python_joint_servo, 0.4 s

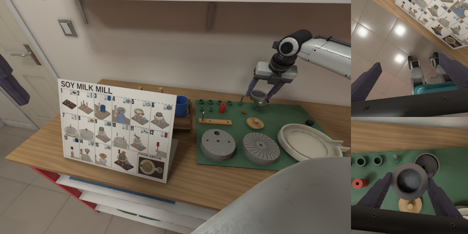R joints 88 92 -83 90 76 -80 46, 419 -648 127, 24 -25 -94, -73 -68 0, 76. L joints 146 27 -116 86 -43 98 -129, 415 145 373, 0 0 -100, 0 -100 0, 128. Torso joints 400. Base. Head -30 43. Camera 142 -42 494, 63 -37 -68, -50 -87 0
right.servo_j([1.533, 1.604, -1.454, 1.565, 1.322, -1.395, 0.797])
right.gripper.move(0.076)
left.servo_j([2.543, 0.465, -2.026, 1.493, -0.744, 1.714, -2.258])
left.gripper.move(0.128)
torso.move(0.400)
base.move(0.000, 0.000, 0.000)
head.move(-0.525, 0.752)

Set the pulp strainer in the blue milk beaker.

right.servo_j([1.519, 1.467, -1.412, 1.669, 1.319, -1.443, 0.849])
right.gripper.move(0.066)
